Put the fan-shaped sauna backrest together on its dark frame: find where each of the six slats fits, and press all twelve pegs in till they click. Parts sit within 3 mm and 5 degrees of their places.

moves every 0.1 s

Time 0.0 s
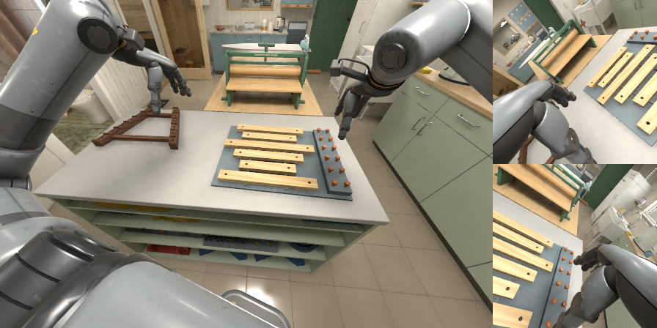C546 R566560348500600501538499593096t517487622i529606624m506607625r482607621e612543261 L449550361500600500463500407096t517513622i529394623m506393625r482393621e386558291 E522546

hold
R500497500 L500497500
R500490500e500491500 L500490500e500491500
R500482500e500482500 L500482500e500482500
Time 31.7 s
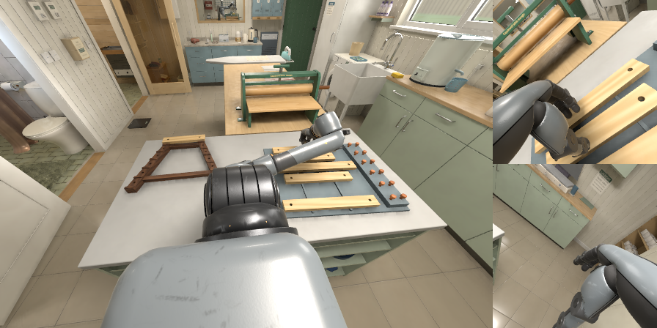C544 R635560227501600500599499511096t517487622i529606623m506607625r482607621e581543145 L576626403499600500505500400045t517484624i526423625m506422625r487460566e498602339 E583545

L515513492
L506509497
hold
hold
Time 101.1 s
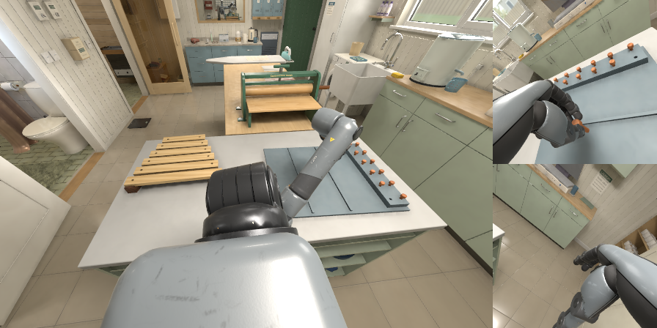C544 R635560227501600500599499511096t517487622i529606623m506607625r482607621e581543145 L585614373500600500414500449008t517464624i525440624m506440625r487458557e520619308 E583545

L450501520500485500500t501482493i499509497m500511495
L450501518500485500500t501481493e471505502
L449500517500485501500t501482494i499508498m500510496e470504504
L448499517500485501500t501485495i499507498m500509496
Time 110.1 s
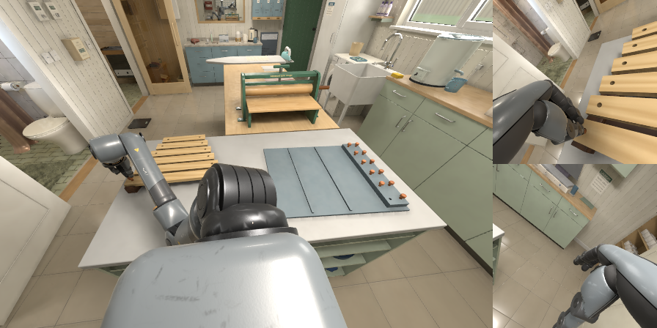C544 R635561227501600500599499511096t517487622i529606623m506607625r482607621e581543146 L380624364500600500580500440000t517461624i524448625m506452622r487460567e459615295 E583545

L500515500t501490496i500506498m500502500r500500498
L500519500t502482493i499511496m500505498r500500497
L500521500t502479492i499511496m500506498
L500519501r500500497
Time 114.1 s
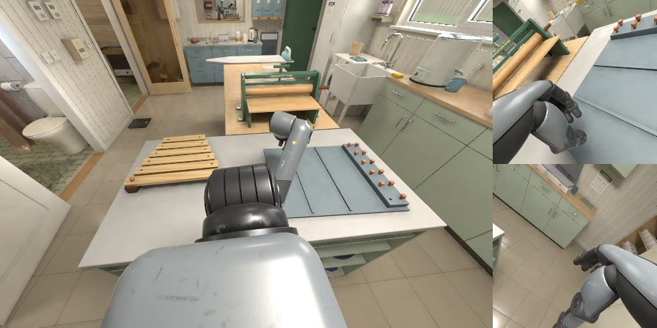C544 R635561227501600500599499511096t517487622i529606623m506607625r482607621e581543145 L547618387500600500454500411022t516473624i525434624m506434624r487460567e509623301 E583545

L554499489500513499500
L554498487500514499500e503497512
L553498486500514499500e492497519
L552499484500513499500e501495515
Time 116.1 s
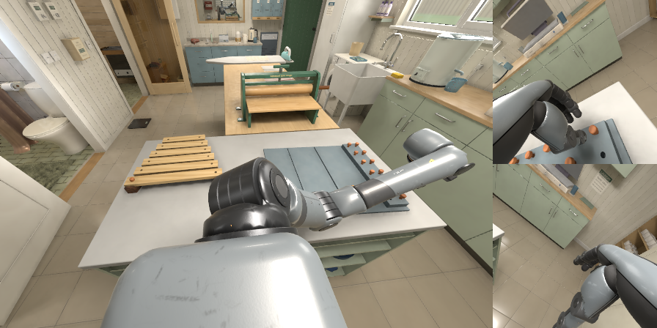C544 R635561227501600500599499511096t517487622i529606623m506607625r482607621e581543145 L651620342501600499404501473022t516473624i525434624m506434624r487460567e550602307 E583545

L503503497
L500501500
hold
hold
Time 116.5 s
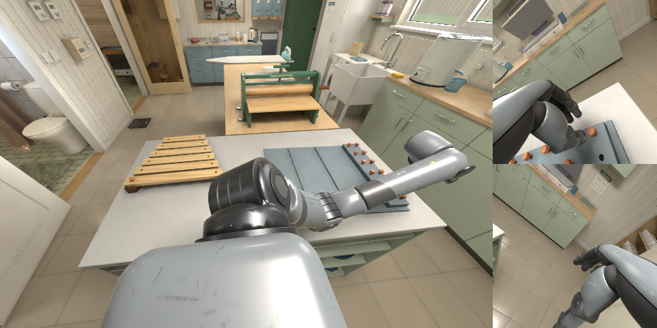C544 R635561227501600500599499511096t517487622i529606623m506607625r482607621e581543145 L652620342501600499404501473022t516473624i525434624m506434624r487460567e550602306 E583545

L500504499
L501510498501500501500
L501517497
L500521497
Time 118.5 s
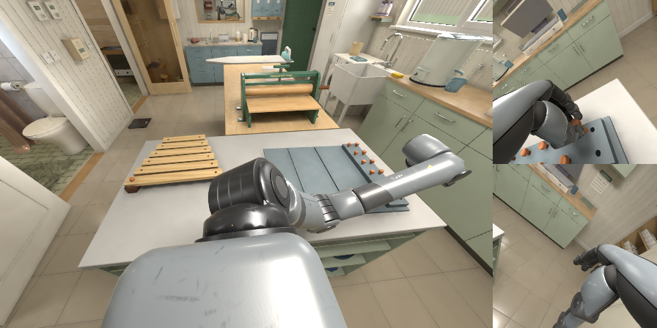C544 R635561227501600500599499511096t517487622i529606623m506607625r482607621e581543145 L650621342500600500404500471009t517464623i525440624m506439624r487460560e549603306 E583545

L467473521500490500500t501487496i499508498m500508497
L457484526500487500500t501485495i499509497r500499498
L453493528500487500500t502483494m500509496r500499498
L452498527499487501500t502481493i499509497
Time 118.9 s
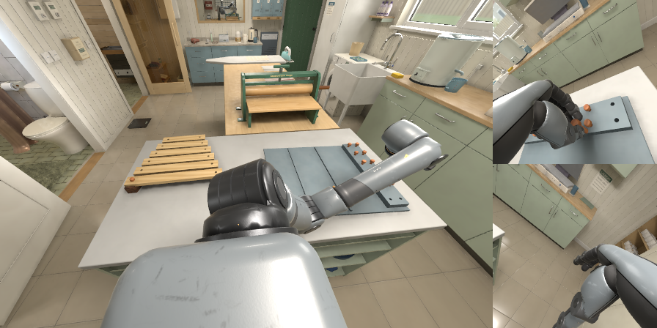C544 R635561227501600500599499511096t517487622i529606623m506607625r482607621e581543145 L631614353501600501411501454008t516464623i525441624m506439624r487459558e541609308 E583545

L452500527499486501500m500510496r500499499
L451501526500485501500
L450501525500485501500
L450500524500486501500
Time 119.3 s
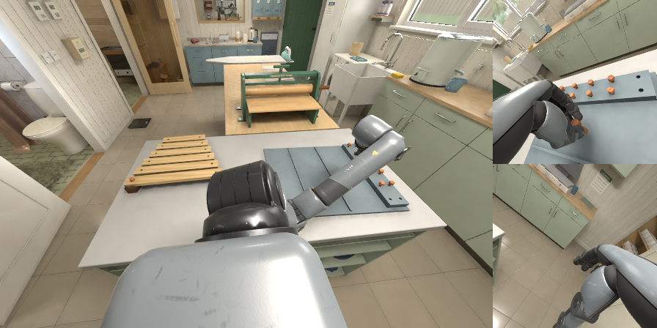C544 R635561227501600500599499511096t517487622i529606623m506607625r482607621e581543145 L610614365501600500424501435008t516464623i525440625m506439624r487458557e530615309 E583545

L449501523500486501500
L449501522500485501500
L449501520500486501500
L449500519500486501500
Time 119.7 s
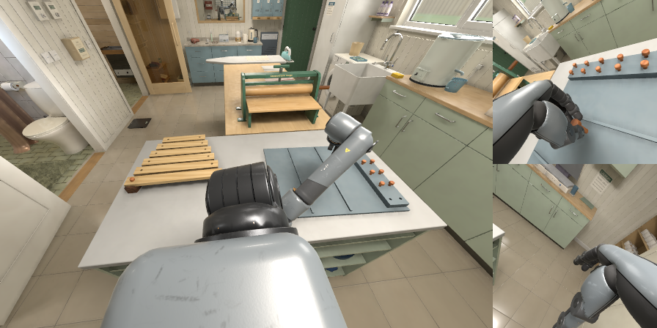C544 R635561227501600500599499511096t517487622i529606623m506607625r482607621e581543145 L587614374500600500439501421008t516464623i525440625m506439624r487458557e520619308 E583545

L449500519500485500500
L448500518500485500500
L448501517499485501500
L448501515499485501500e476504502
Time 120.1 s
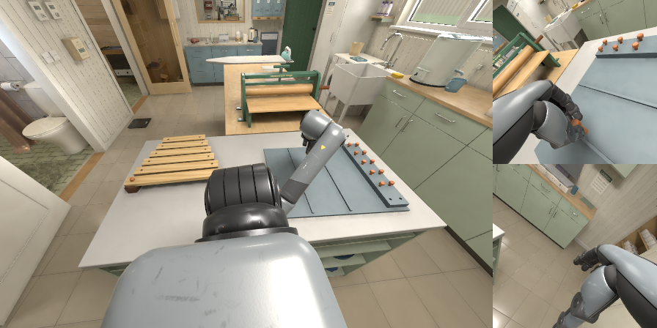C544 R635561227501600500599499511096t517487622i529606623m506607625r482607621e581543145 L565614382500600500459500409008t516464623i525440625m506439624r487458557e512622306 E583545

L447500514500486501500e470503504
L447499514500486501500e474502501
L447500512500485501500e480502497
L447500511500485501500
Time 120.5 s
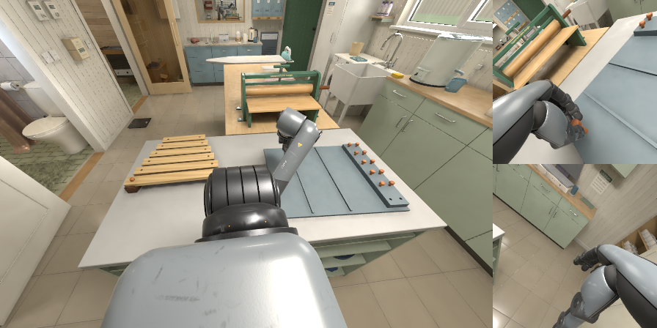C544 R635560227501600500599499511096t517487622i529606623m506607625r482607621e581543145 L541614388500600500480500402008t516464623i525440625m506439624r487458557e501623306 E583545

L447500510500485500500
L447500509500485500500
L446500507500485501500
L446500506500485501500
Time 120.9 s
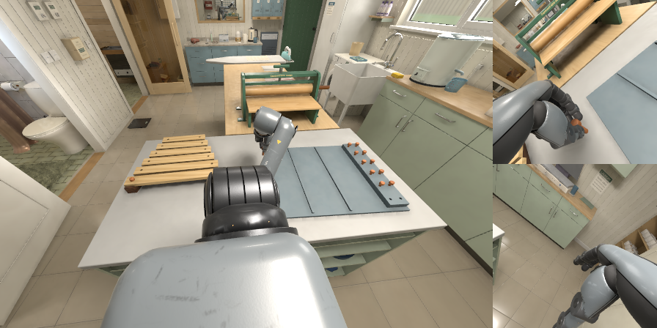C544 R635560227501600500599499511096t517487622i529606623m506607625r482607621e581543145 L517614392500600500503500400008t516464623i525440625m506439624r487458557e494623304 E583545

L446500506500485501500
L446500504500485501500
L446500503500485500500e483498497
L446500502500485500500
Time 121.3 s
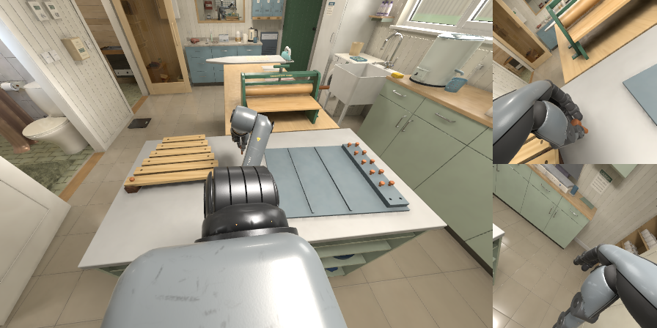C544 R635561227501600500599499511096t517487622i529606623m506607625r482607621e581543145 L493614394500600500526500403008t516464623i525440625m506439624r487458557e487623303 E583545

L445500501500485501500
L446500500500486501500e493499500
L446499499500486501500e494499501
L446500497500485501500e489498501
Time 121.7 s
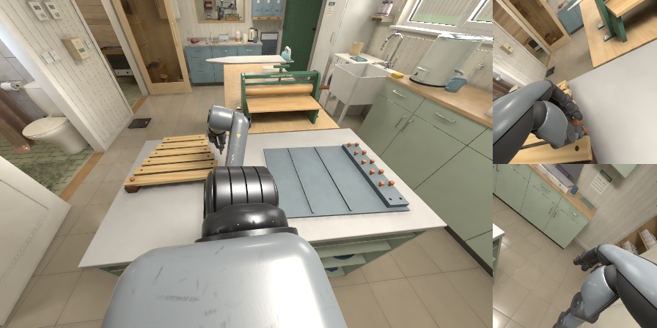C544 R635561227501600500599499511096t517487622i529606623m506607625r482607621e581543145 L468614393500600500547500412008t516464623i525440625m506439624r487458557e483622303 E583545

L446500496500485501500
L446500495500486500500
L446499495500486500500
L446499494500485501500
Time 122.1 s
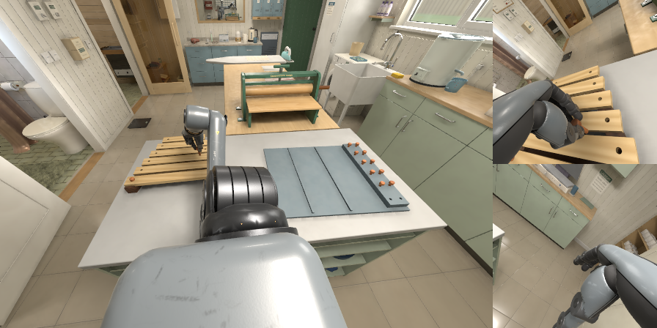C544 R635560227501600500599499511096t517487622i529606623m506607625r482607621e581543145 L444613391501600500565499424008t516464623i525440625m506439624r487458557e477620304 E583545

L446500492500485501500
L447500491500486501500
L447499490500486501500
L446500489500486501500
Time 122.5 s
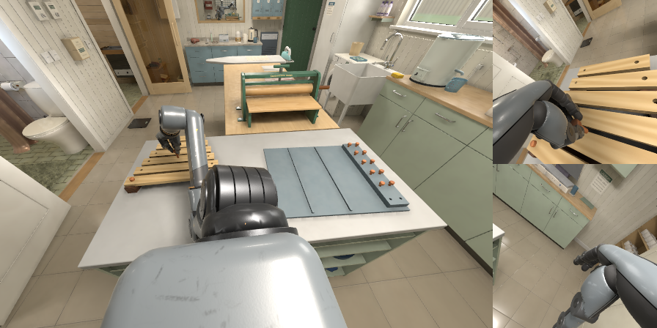C544 R635560227501600500599499511096t517487622i529606623m506607625r482607621e581543145 L420613387500600500580500440008t516464623i525440625m506439624r487458557e470617305 E583545

L446500488500486501500e480490500
L447500487500486501500e479489500
L448500487501486501500t503482494r500499499e476488497
L449502486501489501500e476488495
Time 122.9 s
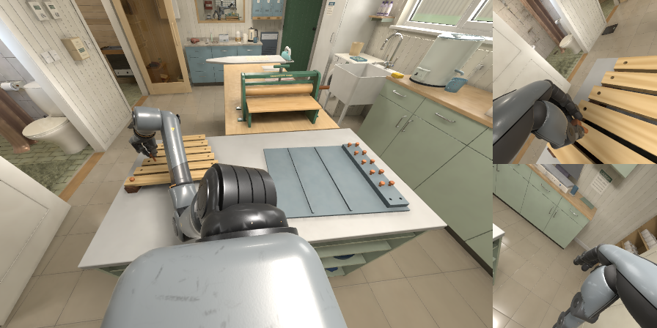C544 R635561227501600500599499511096t517487622i529606623m506607625r482607621e581543145 L397614382500600500591500458008t517464623i525440625m506439624r486458556e460613305 E583545

L451504486500493501500
L462506488
L476509492
L488508496
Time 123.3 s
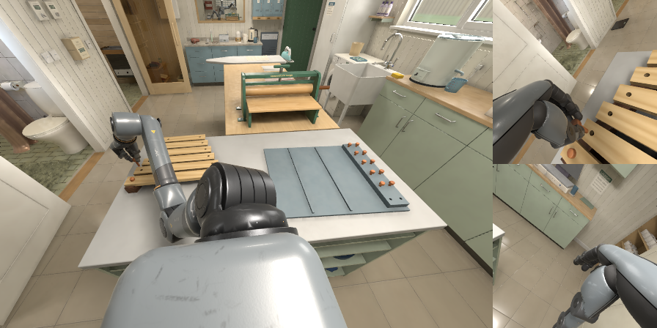C544 R635560227501600500599499511096t517487622i529606623m506607625r482607621e581543145 L382617377500600500592500462008t517464623i525440625m506439624r486457556e454609304 E583545

L496504499t501488496i500507498m500507497
hold
hold
hold
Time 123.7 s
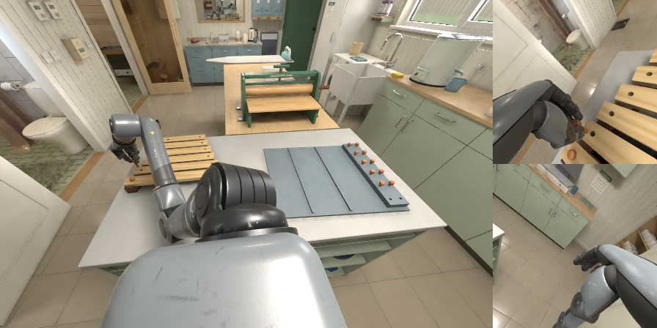C544 R635560227501600500599499511096t517487622i529606623m506607625r482607621e581543145 L382617377499600500592501462009t517465623i525440625m506439624r486457556e453609303 E583545

L501501500
L501504500
L501506500500500499500
L500506501
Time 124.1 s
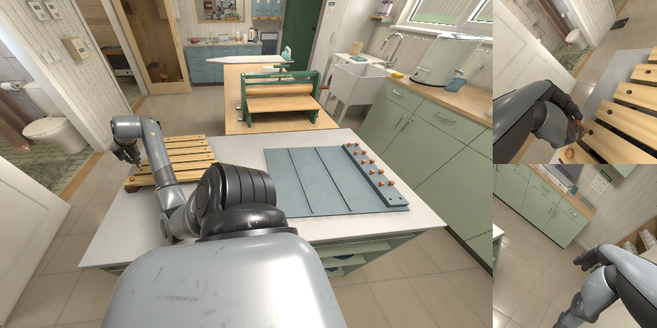C544 R635560227501600500599499511096t517487622i529606623m506607625r482607621e581543145 L382619377500600500592500462009t517465623i525440625m506439624r486457556e454609303 E583545

L500505501
L500505501
L500505500
L500505499
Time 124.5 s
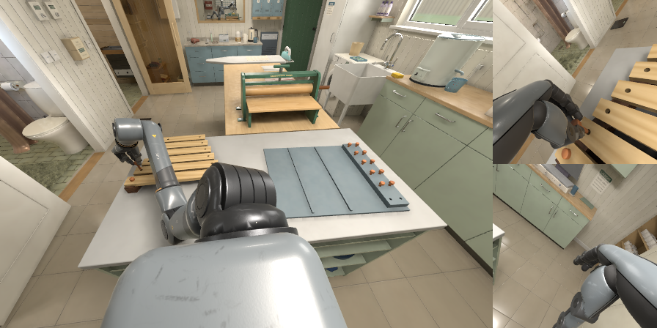C544 R635560227501600500599499511096t517487622i529606623m506607625r482607621e581543145 L382621378500600500592500462009t517465623i525440625m506439624r486457556e455610303 E583545

L500505499
L500505500
L500505500
L500505500
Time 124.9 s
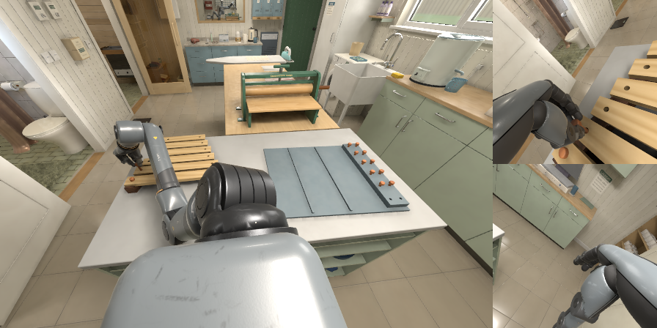C544 R635560227501600500599499511096t517487622i529606623m506607625r482607621e581543145 L382623378500600500592500462009t517465623i525440625m506439624r486457556e455610302 E583545

L500505500
L500506500
L500506500
L500505500
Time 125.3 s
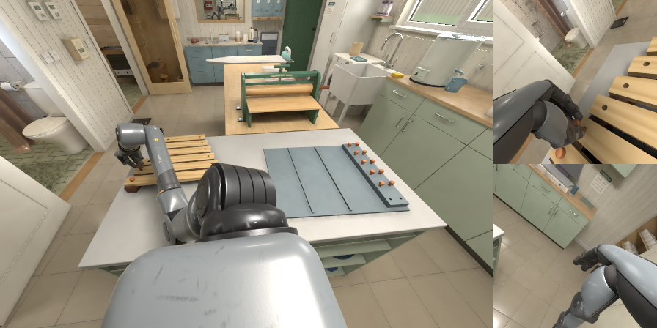C544 R635560227501600500599499511096t517487622i529606623m506607625r482607621e581543145 L382626378500600500592500462008t517465623i525440625m506439624r486457556e456611302 E583545

L500504500t501487496m500508497
Lt501485495i499508497m500509496
L500503500t501483494i499509497
Lt501482493m500510495
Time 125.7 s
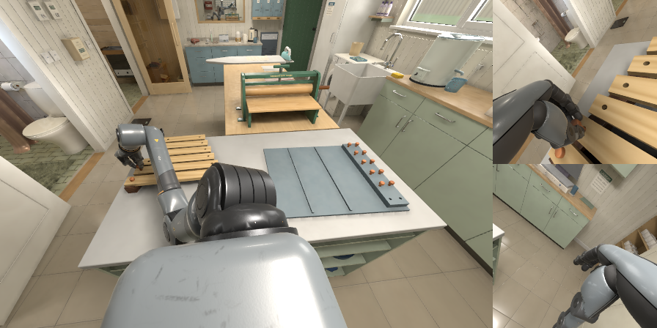C544 R635561227501600500599499511096t517487622i529606623m506607625r482607621e581543145 L382626378500600500592500462008t516465623i525441624m506439624r486457556e456611302 E583545

L500500500
Lt502482494
hold
hold
Lt502483494m500509496
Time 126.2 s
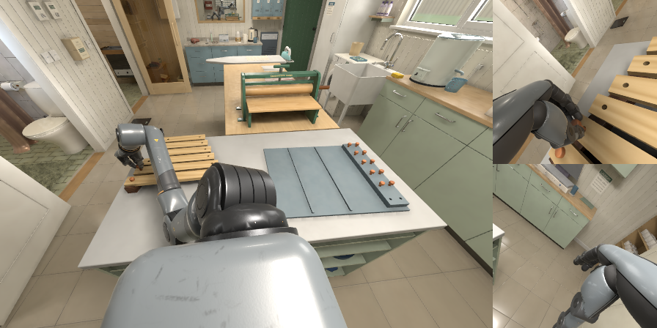C544 R635560227501600500599499511096t517487622i529606623m506607625r482607621e581543145 L382626378500600500592500462008t516465623i525441625m506439624r486457556e456611302 E583545

Lt501492497i500504498m500504498
Lt500501500i500499500m500501500
Lm500499500
Lt500501500i500498500m500498500
Lt500501500i500498500m500497500
Lt500503500i500497500m500497500
Lt500504500i500497500m500496500
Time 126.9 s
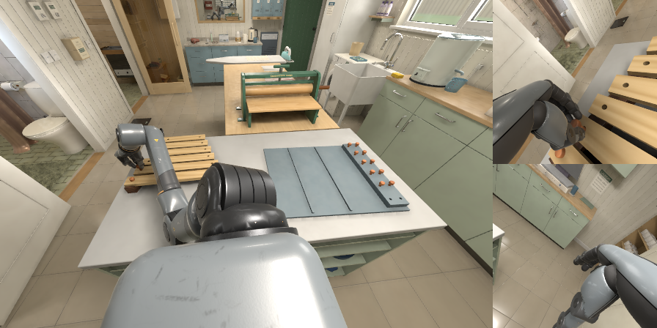C544 R635560227501600500599499511096t517487622i529606623m506607625r482607621e581543145 L382626378500600500592500462014t516468624i525438624m506436624r486457556e456611302 E583545

Lm500498500r500500501
Lm500501500r500501505
Li500499500r500501506
L500494500m500501500r500501505
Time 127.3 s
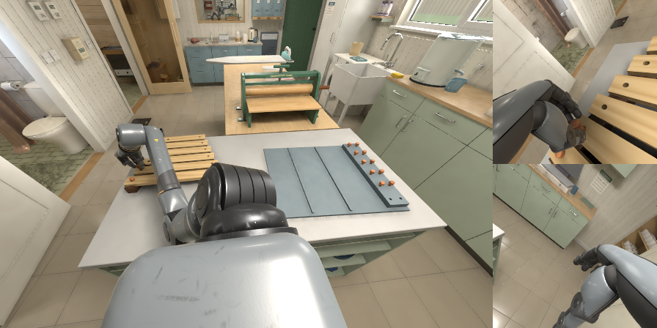C544 R635560227501600500599499511096t517487622i529606623m506607625r482607621e581543145 L382626378500600500592500462019t516471624i525435624m506435624r487458560e456611302 E583545

L500484500t501499500r500502507
L501482501t501495500i500504500m500504500
L501489502r500501504
L500495502t500495500i500504500m500504500
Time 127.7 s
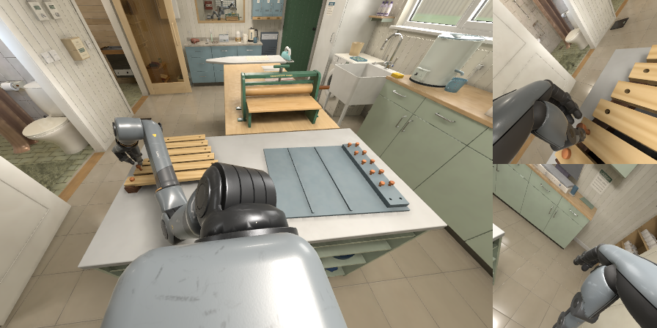C544 R635560227501600500599499511096t517487622i529606623m506607625r482607621e581543145 L382620378500600500592500462013t517467624i525438625m506438624r487460567e454610303 E583545

L500498501t500495500i500505500m500505500
Lt500496500
L500500500t500495500i500505500m500505500
L500501500t500495500i500505500m500505500
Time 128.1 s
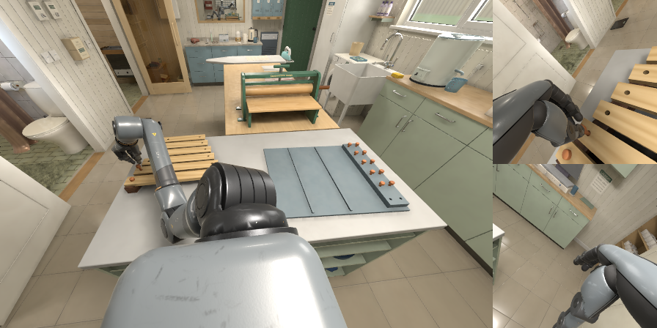C544 R635560227501600500599499511096t517487622i529606623m506607625r482607621e581543145 L382620378500600500592500462003t517462624i524443625m506443624r487460567e454609303 E583545

L500502500t500495500i500505500m500505500
L500505500t500499500i500502500m500501500
L500509500t500494498i500504499m500503499r500500499
L500511500t501487495i499507497m500506497r500500497
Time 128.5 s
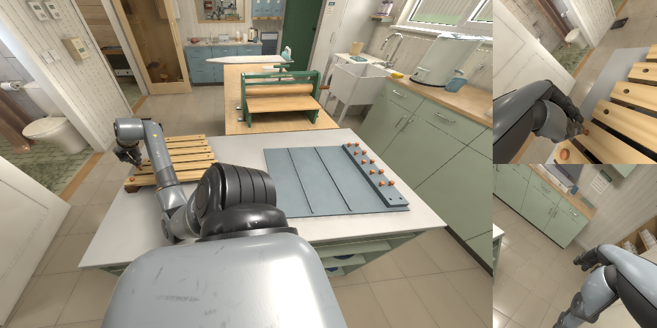C544 R635560227501600500599499511096t517487622i529606623m506607625r482607621e581543145 L382622378500600500592500462000t517459624i524446625m506447624r487460567e455610303 E583545

L500511500t502480492i499510496m500509496
L501513500t502485494i499508497m500505498r500500497
L500514500t503482492i499509496m500506497r500500497
L500516500500500499500r500500497
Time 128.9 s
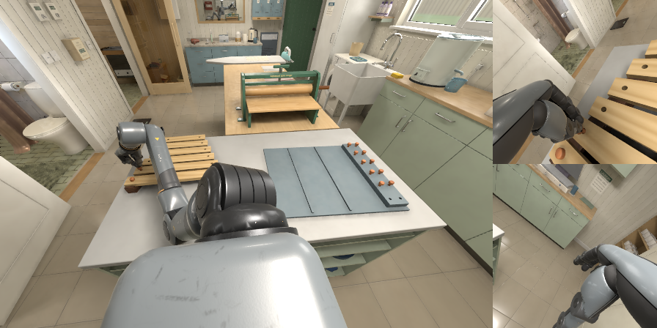C544 R635561227501600500599499511096t517487622i529606623m506607625r482607621e580543146 L382625379499600500592501462000t516457623i524447624m506450623r487460563e455611303 E583545

L500520500r500500497
L499520501t503482493r500500497
L499517501
L499515500r500499497
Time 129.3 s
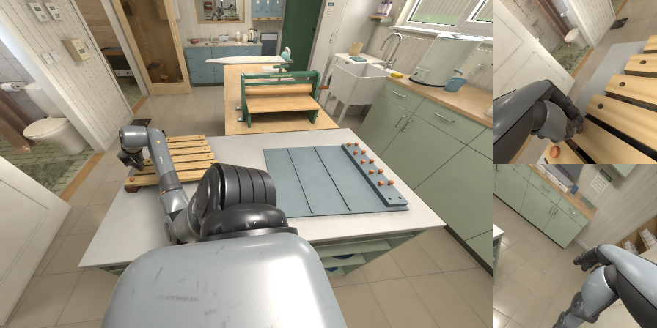C544 R635561227500600501599499511096t517487622i529606623m506607625r482607621e580543146 L382628379499600501592501462000t516456623i524447624m506450622r487460559e456612303 E583545

hold
hold
L501498501r500499499
L506483502499501499500t503483493r500499499
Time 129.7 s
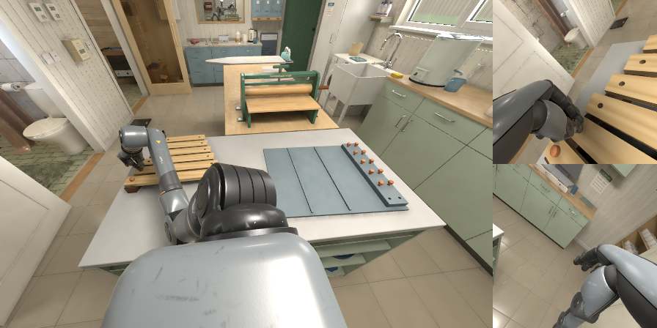C544 R635561227501600501599499511096t517487622i529606623m506607625r482607621e580543146 L383627379500600500592500462000t516455623i524447624m506450623r487459557e456611302 E583545

L522477508500505500500t502491496i500504498m500501499r500500502
L540482510500509500500t501506500i501495500m500492501r500501505
L550490510500511500500t500516501i501487501m500485502r500503507
L552495512500511500500t500517501i501489500r500502507
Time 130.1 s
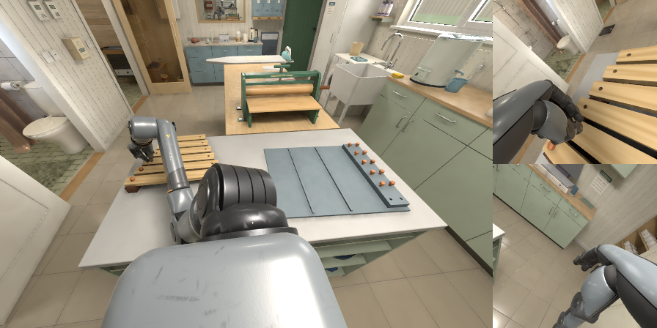C544 R635560227501600500599499511096t517487622i529606623m506607625r482607621e581543145 L398620382500600500587500451001t517460623i524442624m506443624r487460561e460614302 E583545

L552499513500512499500i501492500m500491501r500500505
L552500512500512499500r500499503
L552500511500512499500
L553499509500512499500
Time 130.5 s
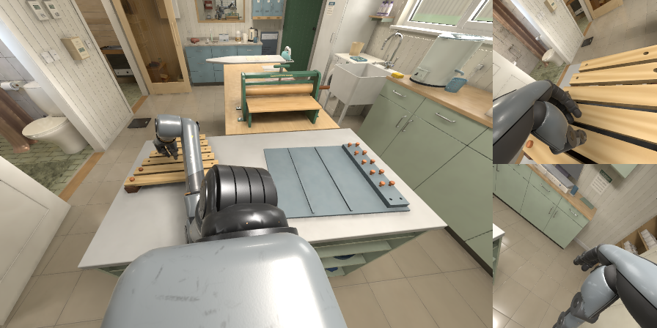C544 R635560227501600500599499511096t517487622i529606623m506607625r482607621e581543145 L421620387500600500577500436022t517473623i525434624m506434625r487460566e469619300 E583545

L554499508500513499500
L553500508500513500500
L552500507500512500500
L553499507500512499500
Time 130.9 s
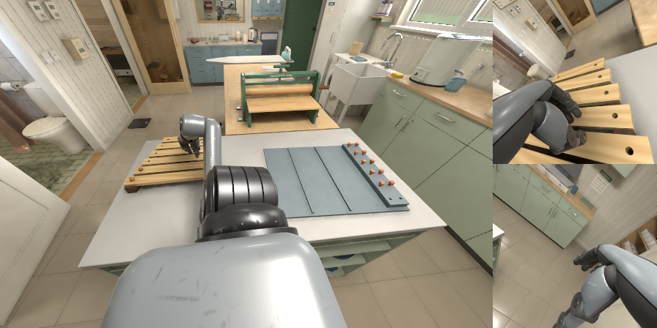C544 R635560227501600500599499511096t517487622i529606623m506607625r482607621e581543145 L445620391500600501564501423022t517473623i525434624m506434625r487460566e477622299 E583545

L553499505499512499500
L553499504499512499500e513503499
L553499504500513499500e512503498
L553499503500513499500
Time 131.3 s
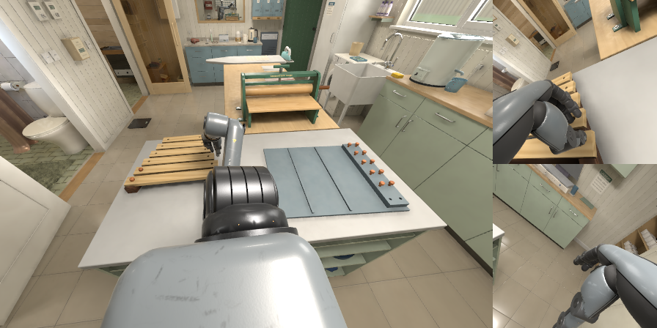C544 R635561227501600500599499511096t517487622i529606623m506607625r482607621e581543145 L469619393500600500548500412022t517473623i525434624m506434625r487460566e483623299 E583545

L553499502500512499500
L553500501500512499500
L553500500500513500500
L554499499500513500500
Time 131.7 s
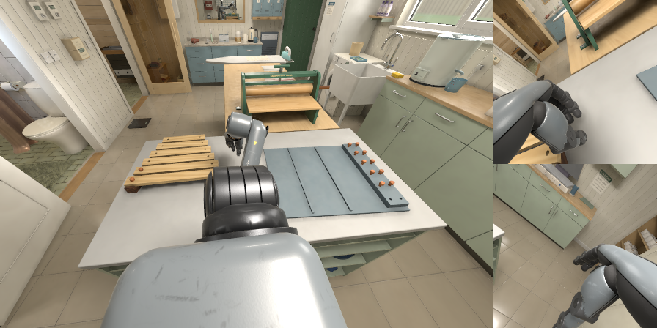C544 R635561227501600500599499511096t517487622i529606623m506607625r482607621e581543145 L492619393500600500530500405022t517473623i525434624m506434625r487460566e490624299 E583545

L553499498500512499500
L553499498500512499500
L553499497500513499500e512500504
L553499496500513499500
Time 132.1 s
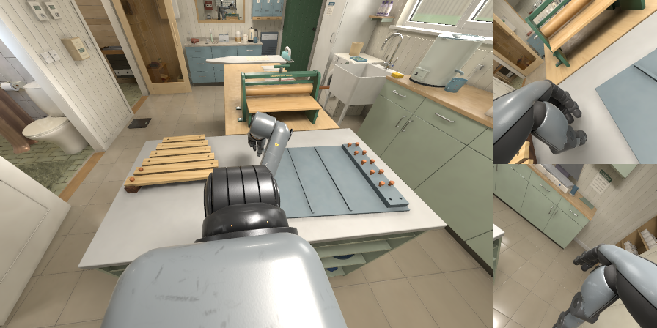C544 R635561227501600500599499511096t517487622i529606623m506607625r482607621e581543145 L516619392501600500512500401022t517473623i525434624m506434625r487460566e497624300 E583545

L553499495500512499500
L553499494500512500500
L553499493500513500500
L553499492500513499500
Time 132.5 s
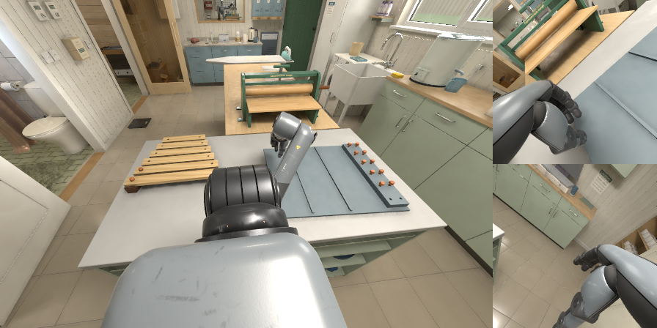C544 R635560227501600500599499511096t517487622i529606623m506607625r482607621e581543145 L540618389500600499493499400022t517473623i525434624m506434625r487460566e505624302 E583545

L552499491500512499500
L552499491500512499500e509496510
L552499490500513499500e503495514
L551499489500513499500e510495511
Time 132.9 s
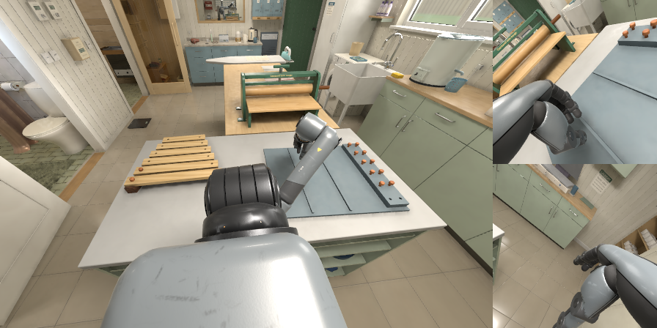C544 R635561227501600500599499511096t517487622i529606623m506607625r482607621e581543145 L563618385501600499474499404022t517473623i525434624m506434625r487460566e510622307 E583545

L552499487500512499500e518495507
L552499486500512499500
L552499486501512499500
L552499485501512500500
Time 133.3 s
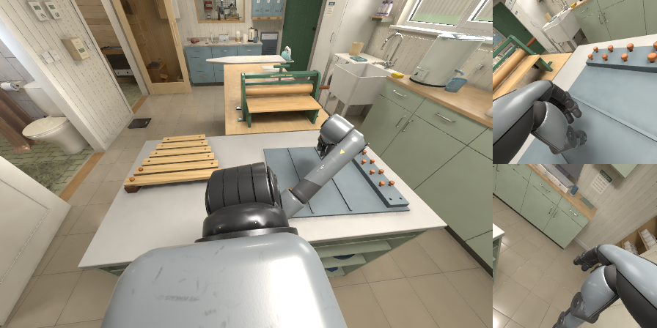C544 R635560227501600500599499511096t517487622i529606623m506607625r482607621e581543145 L586618379501600499456500410022t517473623i525434624m506434625r487460566e519619309 E583545

L551498485500513500500
L550498484500513499500
L550499483500512499500
L550499482500512499500
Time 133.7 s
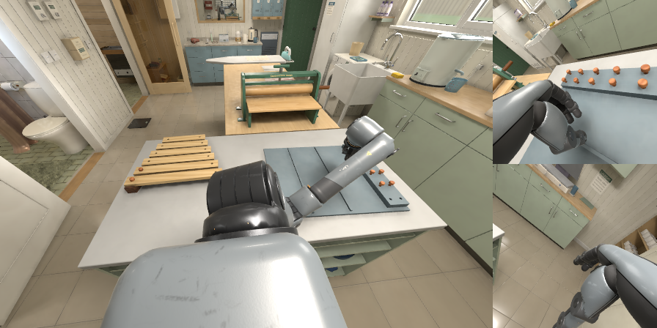C544 R635560227501600500599499511096t517487622i529606623m506607625r482607621e581543145 L609618372500600499440499420022t517473623i525434624m506434625r487460566e530614311 E583545

L550499481500512499500
L550500480500511499500
L547502481500508499500
L543504482500505499500
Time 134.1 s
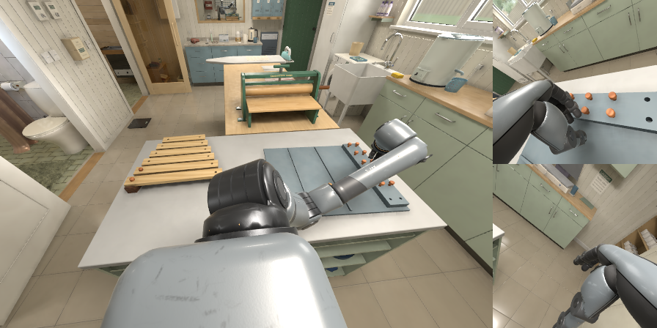C544 R635560227501600500599499511096t517487622i529606623m506607625r482607621e581543145 L631618363500600499428499430022t517473623i525434624m506434625r487460566e541607311 E583545

L532507486
L519508491
L508506496
hold
